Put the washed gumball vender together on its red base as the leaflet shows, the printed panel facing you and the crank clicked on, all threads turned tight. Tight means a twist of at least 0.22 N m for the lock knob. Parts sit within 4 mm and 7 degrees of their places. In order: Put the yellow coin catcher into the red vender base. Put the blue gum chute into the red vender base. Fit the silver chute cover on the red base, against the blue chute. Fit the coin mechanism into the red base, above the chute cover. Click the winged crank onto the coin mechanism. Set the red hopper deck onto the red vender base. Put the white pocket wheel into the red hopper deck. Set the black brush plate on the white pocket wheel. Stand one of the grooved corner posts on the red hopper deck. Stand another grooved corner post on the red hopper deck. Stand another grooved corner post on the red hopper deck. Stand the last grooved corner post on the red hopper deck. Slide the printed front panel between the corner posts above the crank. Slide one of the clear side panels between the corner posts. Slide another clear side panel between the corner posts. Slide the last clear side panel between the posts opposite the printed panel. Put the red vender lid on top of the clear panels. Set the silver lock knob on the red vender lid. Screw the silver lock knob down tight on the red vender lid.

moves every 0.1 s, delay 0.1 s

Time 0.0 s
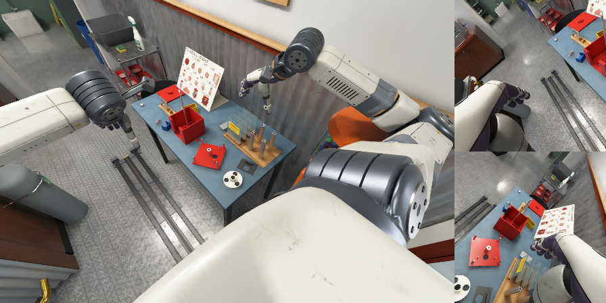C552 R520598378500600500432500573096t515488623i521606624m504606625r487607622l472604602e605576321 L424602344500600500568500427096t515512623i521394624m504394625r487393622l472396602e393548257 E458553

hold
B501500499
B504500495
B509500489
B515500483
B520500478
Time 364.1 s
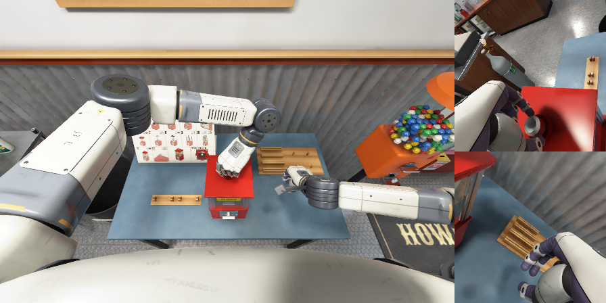C555 R555662323499600500499500600015t515532624i523562626m506562626r490540566l479539560e629581273 L500636325500600500574500567018t515476624i516429626m507455563r490459556l478459551e446565323 E500556

L500500499500498500500t500502500m500501507r500501504l500501503
L501500499500492500500m499501507r500501507l501502506
L500501500500487500500m499500506l500500503
L500501501500486500500r500500504l500500503e495501500
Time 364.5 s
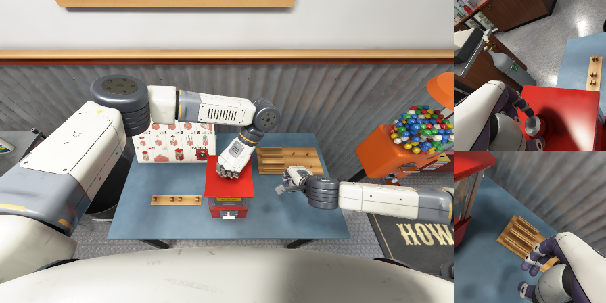C555 R555662323499600500499500600015t515532624i523562626m506562626r490540566l479539560e629581273 L500636325500600500570500571020t515478624i515429626m506457571r490460562l479460556e446566323 E500556

L499500501500483500500r500500502l500500502
L500500500500468500500r500500502l501501503
L500500500500453500500m500500501l500500501e471508498
L499500500500444500500l500500501
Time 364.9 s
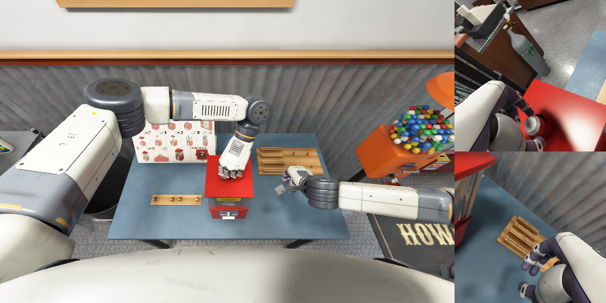C555 R555662323499600500499500600015t515532624i523562626m506562626r490540566l479539560e629581273 L500636325500600501544500590020t515478624i515428626m506457573r490460565l479461559e442567323 E500556

L499500500500443499500
L499500500500442499500e450507491
L500500500500442499500
L500499500500442499500e448499486
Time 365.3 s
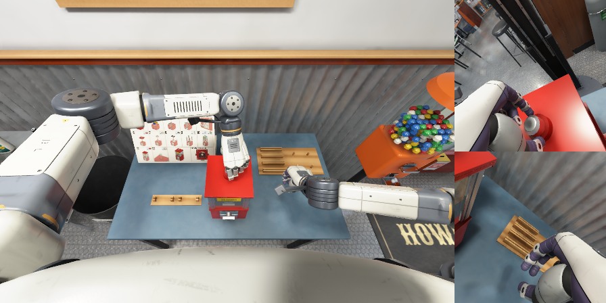C555 R556662323499600500499500600015t515532624i523562626m506562626r490540566l479539560e629581272 L500636325499600501470499596020t515478624i515428626m506457574r490460566l478461560e427571320 E500556

L500500499500442499500
L500499500500443499500
L500500499500445499500e460490484
L500500499500450499500
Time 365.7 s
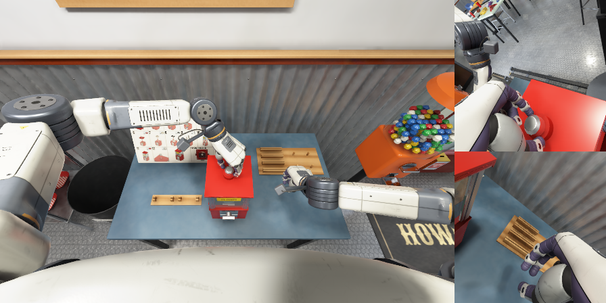C555 R556662323499600500499500600015t515532624i523562626m506562626r490540566l479539560e629581273 L500636325499600500412499548020t515478624i515428626m506457574r490460566l478461560e408570314 E500556

L500499499501456499500
L501500499500459500500e483502490
L501500498500459500500e485527484
L501500498500458499500e488552476
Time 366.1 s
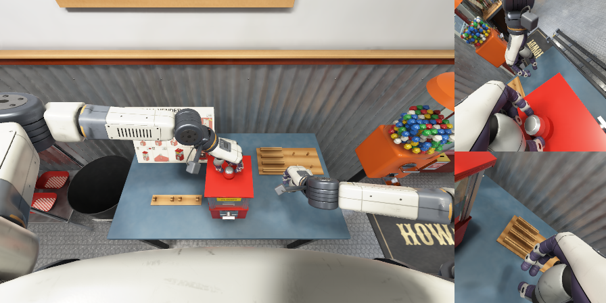C555 R556662323499600500499500600015t515532624i523562626m506562626r490540566l479539560e629581273 L500636325499600500400499492020t515478624i515428626m506457574r490460566l478461560e399566310 E500556

L500500500501454499500e496562473
L499500502501448500500t500499500i500502500
L500500501500450500500t500495500i500506500
L501499501501459500500
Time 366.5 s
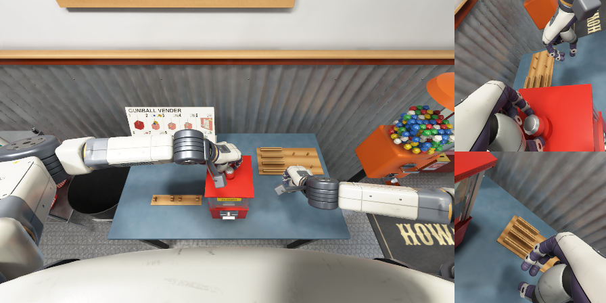C555 R556662323500600500499500600015t515532624i523562626m506562626r490540566l479539560e629581273 L500637325500600499418500442020t515478624i515429626m506457574r490460566l478461560e397586302 E500556

L501500501501480501500t500496500
L500501500500504501500i500504499
L499501500500527501500t501491498i501510497m500500498r500500498l501500498
L499501500500544501500t502485496i502515495m500500497r500500497
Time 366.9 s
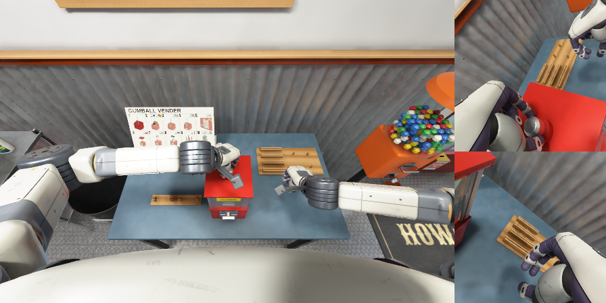C555 R555662323499600500499500600015t515532624i523562626m506562626r490540566l479539560e628581273 L500636325500600500437500422014t515474624i515434625m506457574r490460566l478461560e401593301 E500556

L499500499500550500500t501485496m500500497l501500497e486461511
L500500499499550500500t500485496i502517495m500500497r500500497e494448520
L500500499499546499500m500500497r500500497l501500498e504440525
L499500501499543500500m500500497r500500497l500500498e512448524
